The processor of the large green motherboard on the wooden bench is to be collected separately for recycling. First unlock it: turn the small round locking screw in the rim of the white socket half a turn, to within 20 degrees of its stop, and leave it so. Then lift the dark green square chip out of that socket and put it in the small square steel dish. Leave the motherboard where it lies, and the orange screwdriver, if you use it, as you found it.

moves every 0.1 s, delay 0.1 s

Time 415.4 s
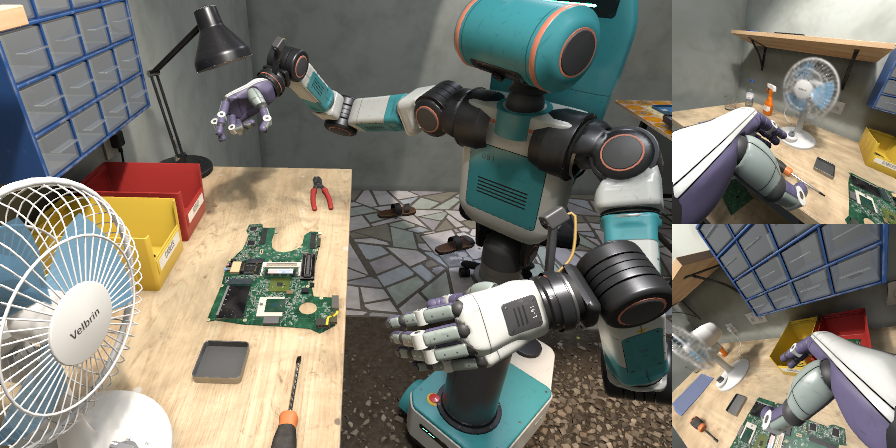C532 R455582464514550414401510490066t515507622i524589623m506588623r491532578l481532571e506605567 L523598350434559547570525567065t515493622i521413623m504413623r488412620l472410604e617642368

R514491458519490509500t499500500i500498500m500498500 L467511503472516485500t500503500i500503500r500501500l500501500
R514491457519489509500t500502500 L466511504472515486500t500503500i500503500m500504500r500502500l500502501
R514491457519489509500t500501500i500501500m500499500l501500500e490420465 L466511504472515486500t499503500i500498499
R514491457519489510500t501507499i500497500m500496499r500499498l501500499 L467512505472515486500i500499500
R515491457519489510500t500502500i500499500m501500500r500499500l501500500 L467513505471515486500t500490499i500502500m500504499
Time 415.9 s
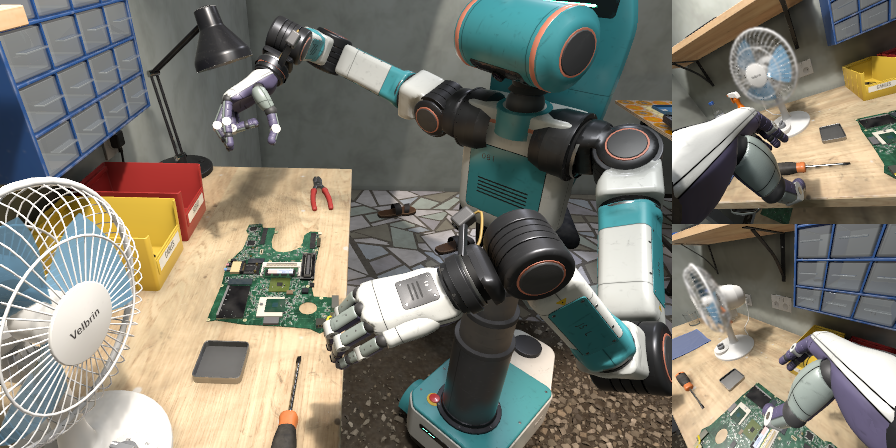C532 R463578442517580443404500472060t515509622i524584623m506584623r491532578l481532571e497560556 L506606351467592520593527526057t515489622i521417623m504417623r488416620l472415605e602625360

R516491457519489509500t500504500i500499500m500499500r500499499l501500500 L467514505471516486500t502478496i499511500m500507499
R516492457519490509500t500498500i500502500m500502500r500500501l501500501 L467515505472516487500t500502500i500500499m500499500
R515492456519490510500 L467518504472515487500
R515493460517490509500e503476443 L475524499478512489500i500495500
R513495466515491507500e497492451 L485531492487507494500m500499500
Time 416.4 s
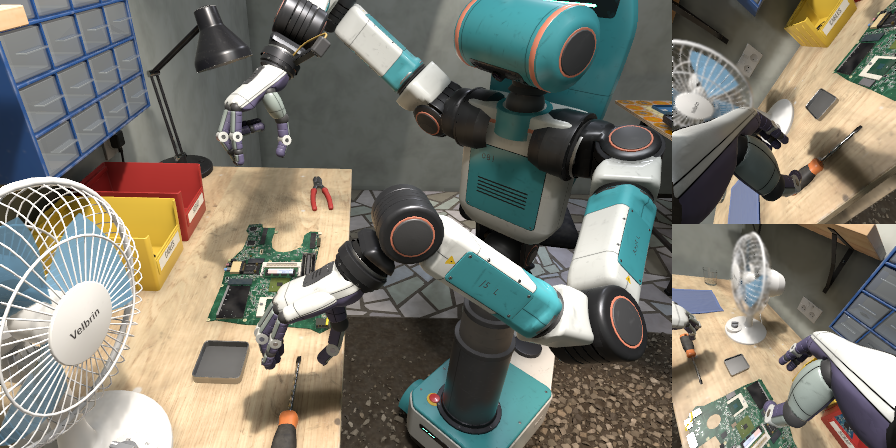C532 R471575419508598480412498452057t515512622i524584623m506583623r491531578l482532571e498529524 L488615352493596472599504487049t515483622i521419623m504418623r488417620l472415606e585611361

R509496474511493506500r500500499e496499462 L493531489495503498500t500501500
R507496482507495504500e499500474 L498523491
R505497491504498502500e500500485 L500512495
hold
R500500500500500501500
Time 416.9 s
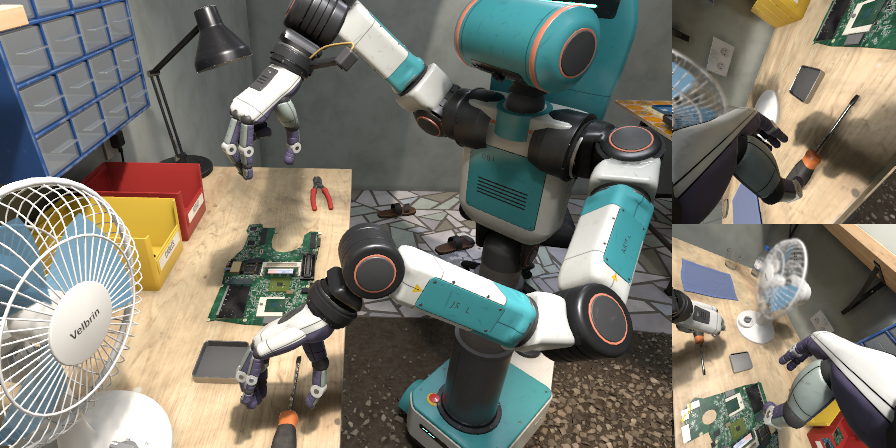C532 R475573407501600500419500442058t515511622i524584623m506584623r491531578l482532571e497527505 L484629347496592462598496481054t515487622i521418623m504417623r488417620l472415606e583614363

hold
L501499500499500500500
hold
R500499501 L500500501500500500500
hold
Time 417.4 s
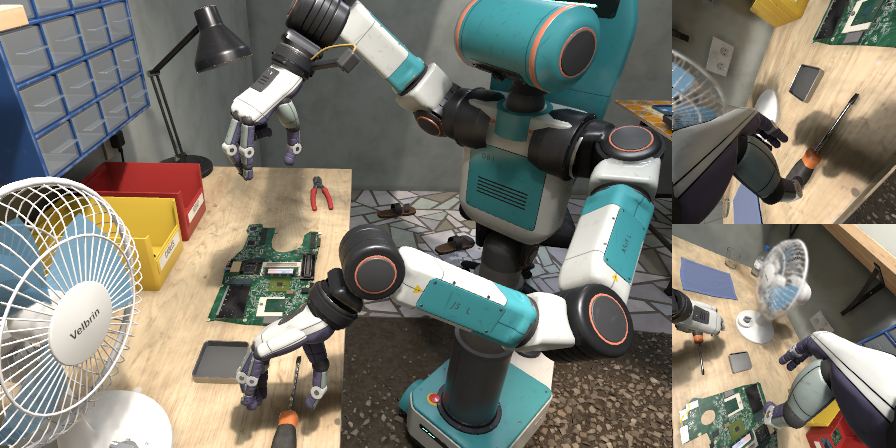C532 R475573406500600500419500442058t515511622i524584623m506584623r491531578l482532571e497527504 L484629347496592461598496481054t515487622i521418623m504417623r488417620l472415606e583614363

hold
R500499502499499500500
R498498510495497504500e493508520 L500502499
R496497520489495509500e491514538 L499505498
R494496531483492513500e492522558 L499508498
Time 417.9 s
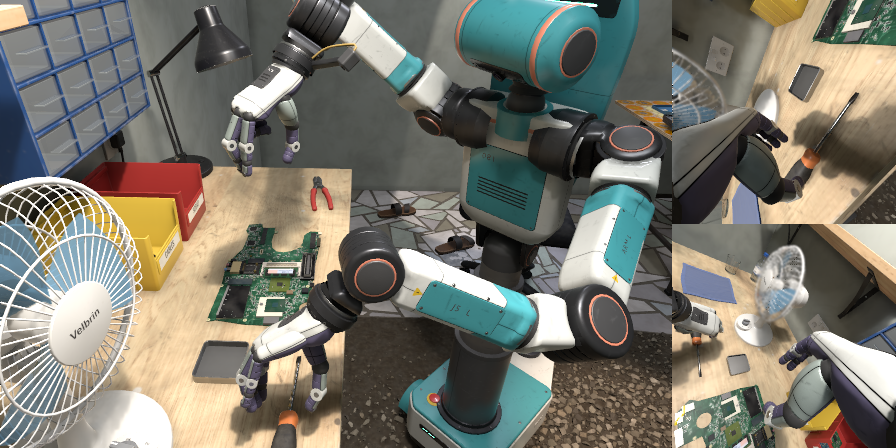C532 R474573409495600494421493439058t515511622i524584623m506584623r491531578l482532571e496528508 L484630346496592461598496481054t515487622i521418623m504417623r488417620l472415606e583614363

R493495538480490516500e493535570 L499511497500501500500
R492496540478489517500e494550572 L499512496
R492497539478489517500e497563569 L499513496
R491497539478489517500 L499512495
R491498539478489517500 L500511495
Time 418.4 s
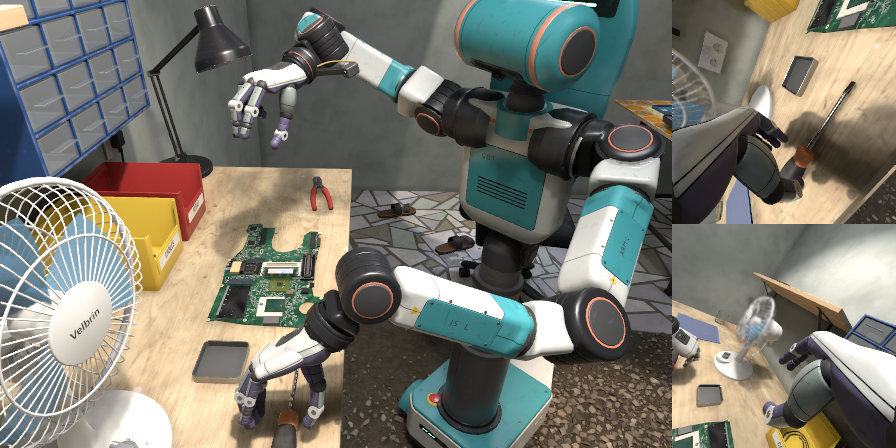C532 R469570428471584453443446438058t515511622i524584623m506584623r491531578l482532571e493551545 L483637344496592461598496480054t515487622i521418623m504417623r488417620l472415606e584616364

R490498539478489518500 L500510496
R490498539478490517500 L500509497
R491499534481491515500 L500506497
R492499528484492513500 L500504498
R494499520488494509500
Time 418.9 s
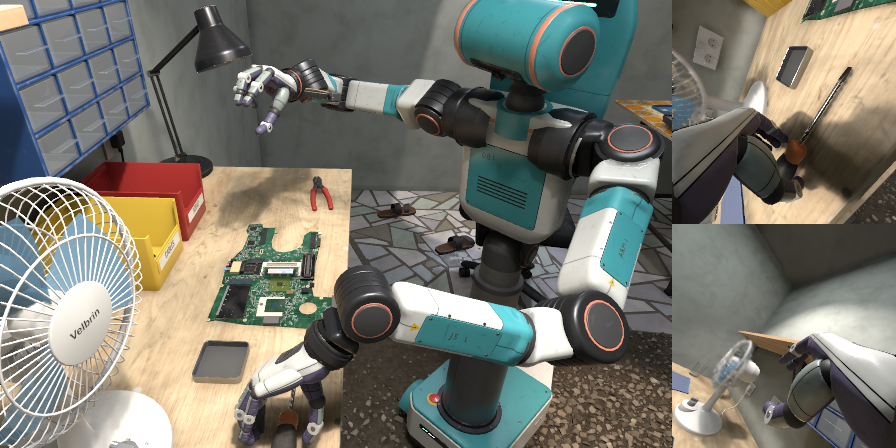C532 R464567447462547420477412459058t515511622i524584623m506584623r491531578l482532571e505593568 L482641342496592461598496480054t515487622i521418623m504417623r488417620l472415606e584618365

R496500514492496506500
R498499507496498503500 Li501499500
hold
hold
R500500499
hold
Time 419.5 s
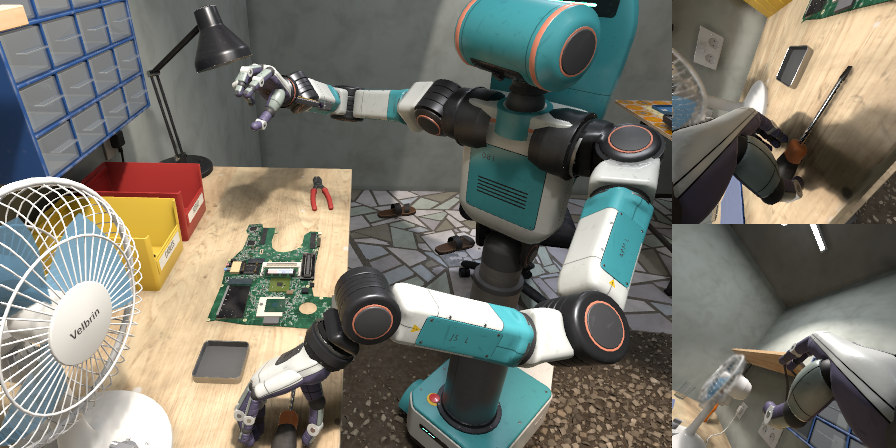C532 R463567452463536414486407467058t515511622i524584623m506584623r491531578l482532571e511602572 L482641342495592461598496480054t515487622i521418623m504417623r488417620l472415606e585618365

hold
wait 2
Li501499499
R500500499
hold
hold
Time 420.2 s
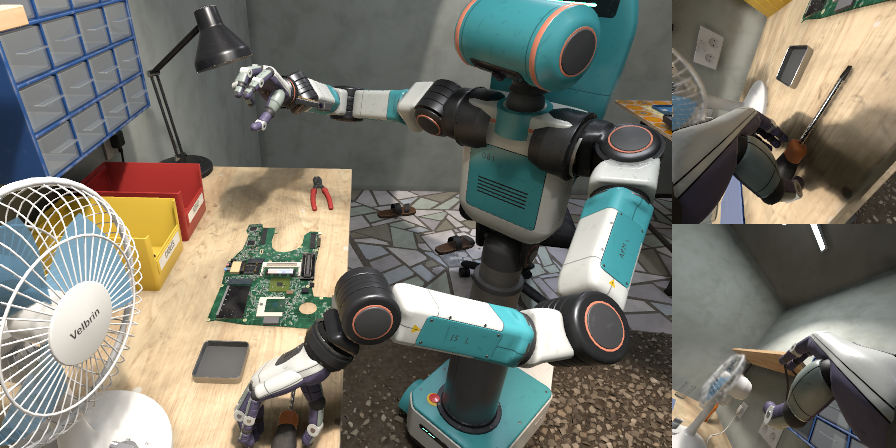C532 R462567452463536414486407467058t515511622i524584623m506584623r491531578l482532571e510602571 L482641342495592461598496480055t515487622i521417622m504417623r488417620l472415606e585618365

hold
R496501495500504500500 Lt500497500i500507501m500503500r500503500l500503501
R492502488501508500500e486516483 L501499500t500496500i500509501m500505500r500504500l500505501
R490501485501510500500e484510484 Lt500496500m500505500r500505500
R491502486500510499500e485502486 Lm500505500r500505500l500503501
R492502487500510499500e486496488 Li500506500m500505500r500505500
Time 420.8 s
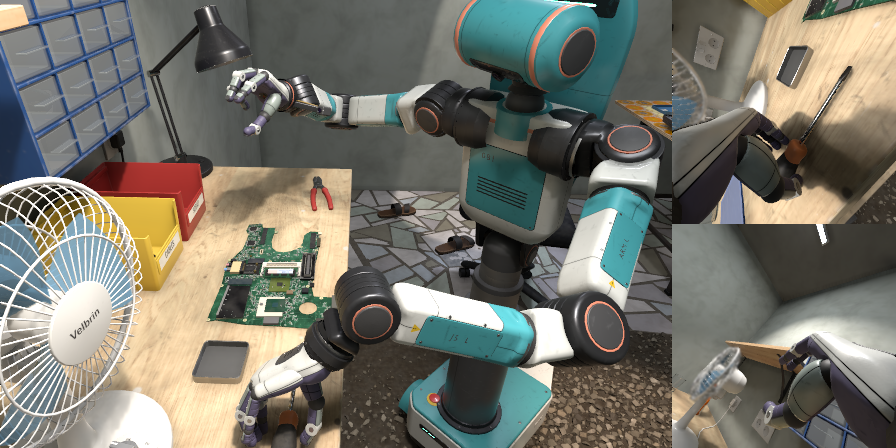C532 R459568447455537419482407468058t515511622i524584623m506584623r491531578l482532571e506606566 L482641342495592461598496480046t515484622i521424623m504422623r488421620l472420607e585618364

R492502487501509499500e486490490 Lt500499500i500507500m500505500r500506500l500502500
R493501487501509500500e485483490 Lt500498500i500507500m500505500r500506500l500504501
R493501487501509499500e485478491 Lt500497500i500507500m500505500r500506500l500505501
R495501488503508497500e486481489 Lt500495500i500508499m500505500r500506500l500508501
R500500489505506495500e486489485 Lt500495500i500508499m500505500r500506500
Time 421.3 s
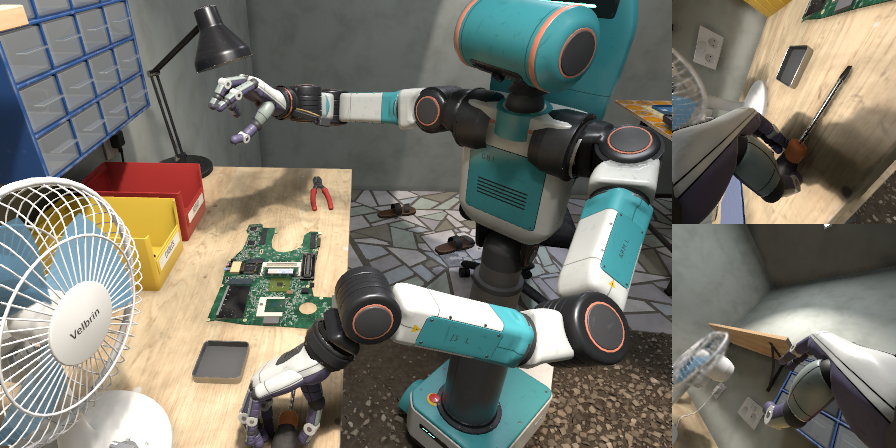C532 R454569440442538428475408471058t515511622i524584623m506584623r491531578l482532571e497599560 L483641342496592461598496480035t515481622i521432623m504430623r488430620l472424608e585618364

R504501489506504493500e486500482 Lt500495500m500505500r500506500l500503500
R505501488507503493500e485507476 Lt500499500i500499500m500505500r500506500
R506500486508503492500e483509471 Lm500505500r500506500
R510500482511503488500 Lt500500499m500502500r500506500
R514501477514503484500 Lt501490498i500505499r500503500l500503500
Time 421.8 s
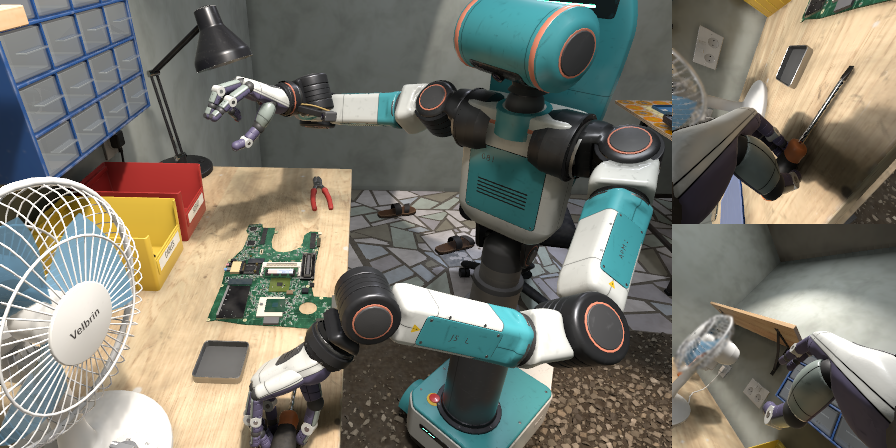C532 R455570434441554439461416463058t515511622i524584623m506584623r491531578l482532571e489600548 L483641342496592461598496480027t515479622i521437623m504437623r488439620l472430608e585618364

R517501474517503481500 L500500500t501483496i500508498m500502499l500507500
R518501474518504481500 Lt501478494i500511497m500504498r500502499l500509500
R518501475517504481500 Lr500503499l500507500
R516501475517504481500 Lm500505498r500505498l500504500
R516502475517504481500e496473445
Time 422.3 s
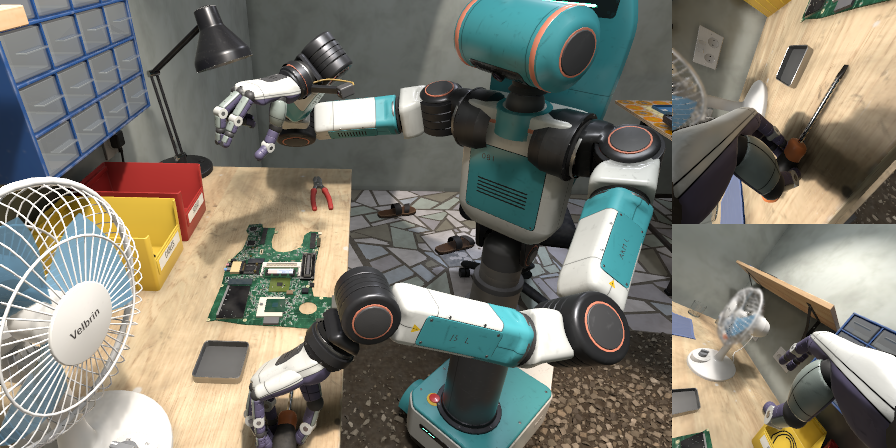C532 R464573421463586464434449445058t515511622i524584623m506584623r491531578l482532571e477596513 L483641342496592461598496480023t516476622i521438622m504437623r487441620l472439608e585618364

R516502475517504481500e500466455
R514501478515503483500e503464466 Lr501503499
R512501482513503486500e504469477 L500498501
R508502487509502490500e504478484 L500489501
R505501491506502493500e503487490 L500476503498501501500
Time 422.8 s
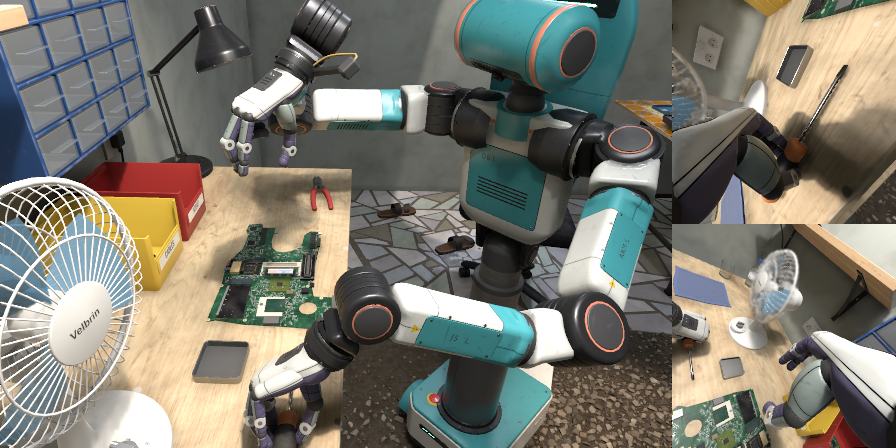C532 R474575409494600494420492441058t515511622i524584623m506584623r491531578l482532571e477578490 L482641342496592461598496480023t516476622i521438622m504437623r487442620l472440608e584618364

R503500496e502493494 L497465513489502502500
L494460523479503503500
L492461532474503504500t499481494
L493465536472503504500
L493468538472504505500
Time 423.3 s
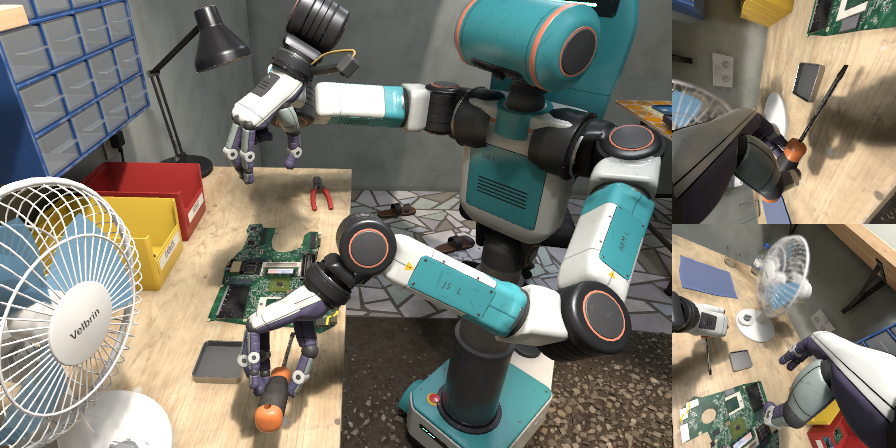C532 R475575407500600500418500442058t515511622i524584623m506584623r491531578l482532571e478574487 L480623350490578438597494477023t516476622i521438622m504437623r488442620l472441608e582613364

L494471540472504505500
L495475544472504504500
L496479546473504504500
L497483547473503504500
L497487548472503504500
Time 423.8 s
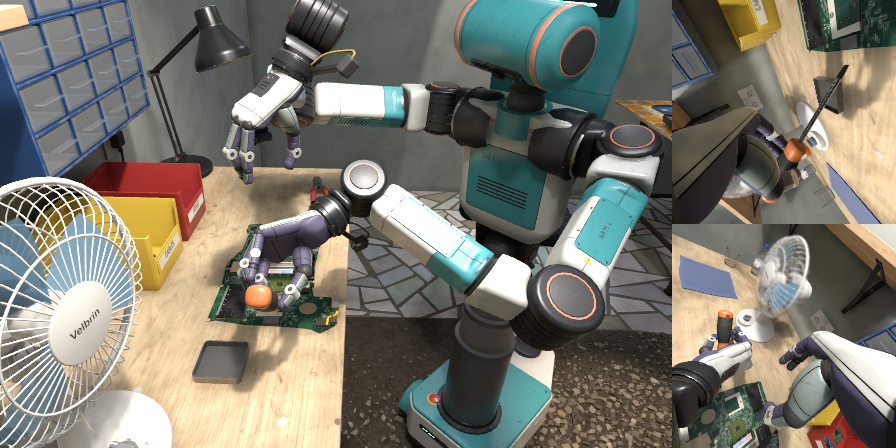C532 R475575407500600500419500442058t515511622i524584623m506584623r491531578l482532571e478574487 L476606372478534408596490474023t516476622i521438622m504437623r488441620l472441608e575610368

L498491550472504505500
L499495550473504505500
L499499545476503504500e482495517
L499502538479502503500
L500502528484502502500
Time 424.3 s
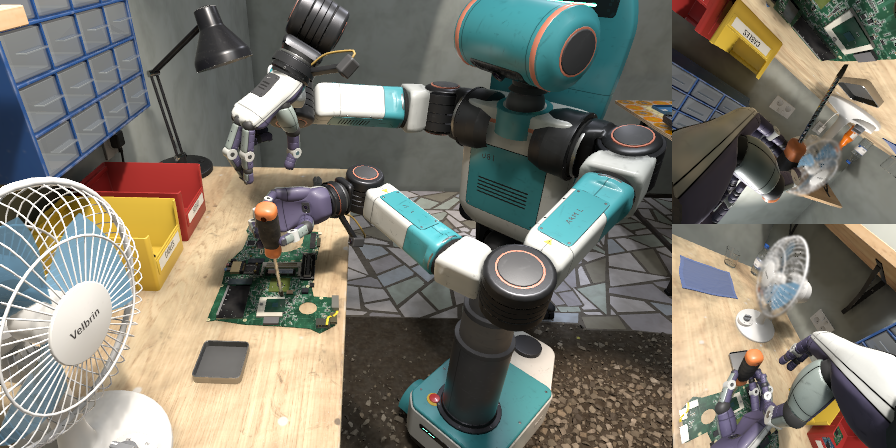C532 R475575407500600500419500442058t515511622i524584623m506584623r491531578l482532571e478574487 L475601399471482406595485474023t516476622i521439622m504437623r488441620l472441608e564608378

L500502519490502501500
L500500509495501501500
hold
hold
R500507500e499498506
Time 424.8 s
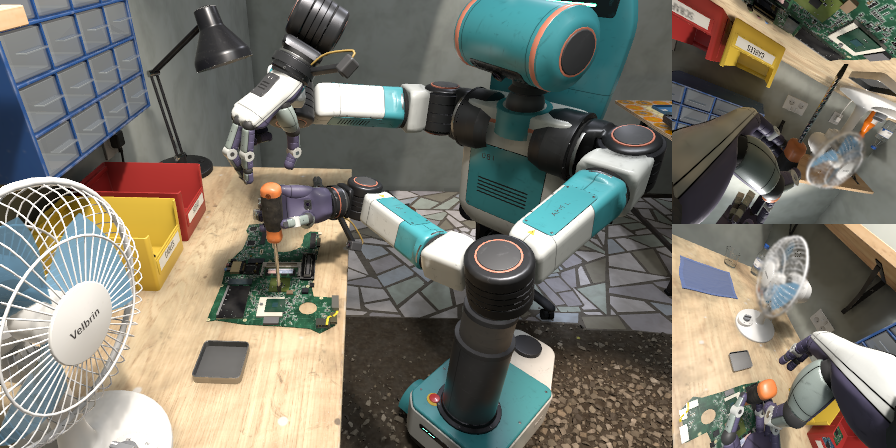C532 R475575407500600500419500442058t515511622i524584623m506584623r491531578l482532571e478574487 L475601408470465411595483475023t516476622i521439622m504437623r488441620l472441608e561608382

R500515500500500499500e498497512
R500522501e497500517 L500499501
R500526501e497505515
R500521501e498506509 Lt498481495r500504498
R500512500
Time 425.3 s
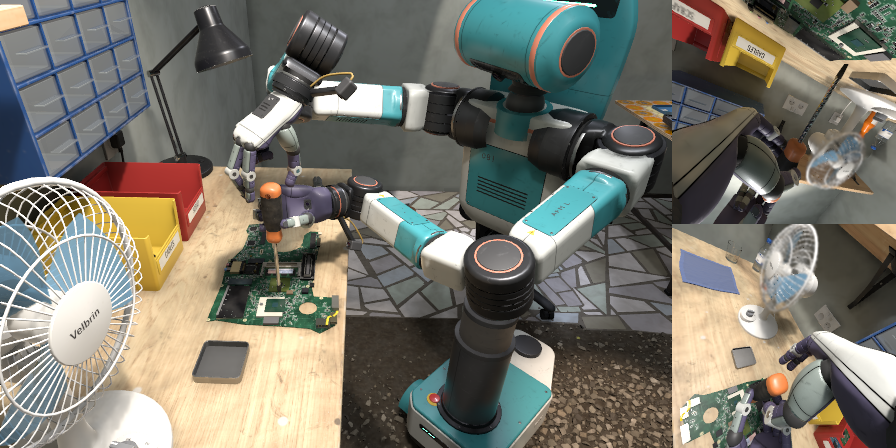C532 R475584407501600500419500442058t515511622i524584623m506584623r491531578l482532571e477575493 L475601409470465411595483474023t516476622i521439622m504437623r488441620l472441608e561608382

R501504500 L501499500
hold
hold
Lt499480494r501503499
Rt500501500m500499500
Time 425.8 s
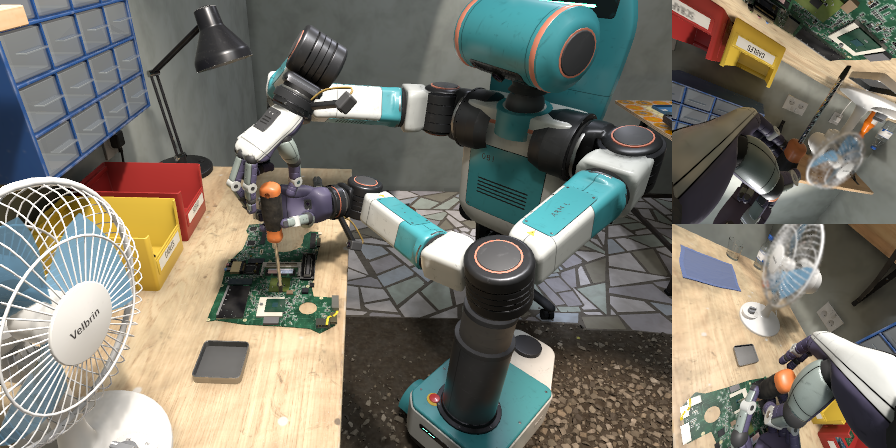C532 R475588407501600500419500442058t515511622i524584623m506584623r491531578l482532571e476576494 L475601408470465411595483474023t515476622i521439622m504437623r487441619l472441608e561608382

Rt500504500i500497500m500495500
hold
Rt500504500i500497500m500495500
Ri500497500m500495500
Ri500497500m500495500
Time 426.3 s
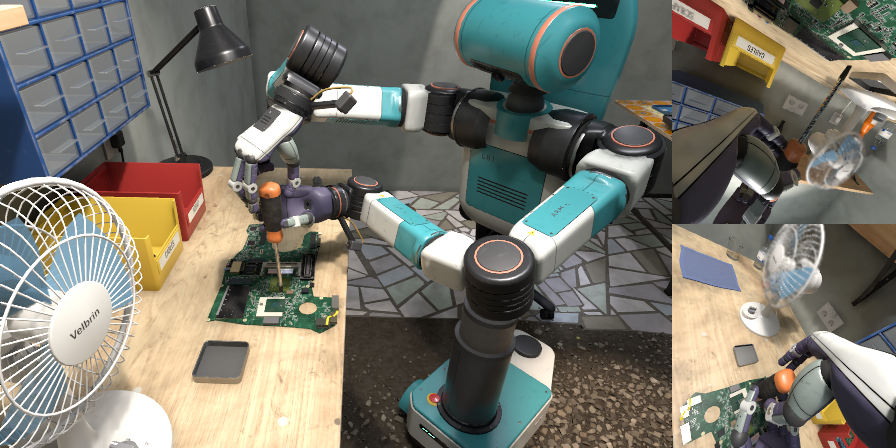C532 R475588407501600500419500442050t515515622i524581623m506578623r491531578l482532571e476576494 L475601408470465411595483474023t515476622i521439622m504437623r488441619l472441608e561608382

Rt500502500i500497500m500496500
Rt499502500i500497500m500496500
Rt499503500i500496500m500496500
Rt500503500i500495500m500496500
Rt500503500i500493500m500496500
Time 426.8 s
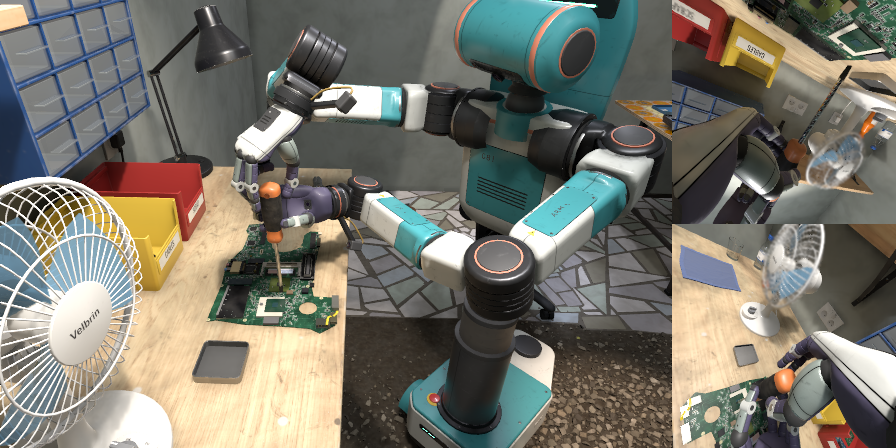C532 R475588407501600500419500442040t515518622i524576623m506571623r491531578l482532571e476576494 L475601408470465411595483474023t515476622i521439622m504437623r488441619l472441608e561608382

Rt500504500i500493500m500496500
Rt500504500i500493500m500496500
Rt500504500i500493500m500498500
Rt500501500i500493499m500501500
Rt500499500i500493499
